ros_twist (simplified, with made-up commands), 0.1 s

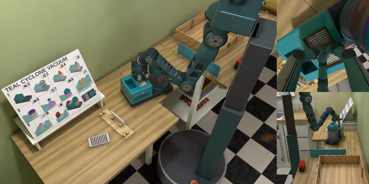R 430 67 988, 3 -5 -100, -100 7 -3, 0, tips 0 -7 152, 10 6 152, -6 4 152. Base. Camera -47 1025 2096, 30 -59 -75, -89 -45 0

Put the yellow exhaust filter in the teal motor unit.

twist: {linear: {x: 0.001, y: 0.000, z: -0.030}, angular: {x: 0.00, y: 0.00, z: 0.00}}
gripper: {position: 0.002}
thumb: {thumb_x: 0.000, thumb_y: 0.000, thumb_z: 0.000}
index: {index_x: 0.000, index_y: 0.000, index_z: 0.000}
middle: {middle_x: 0.000, middle_y: 0.000, middle_z: 0.000}
cmd_vel: {linear: {x: 0.000, y: 0.000}, angular: {z: 0.00}}
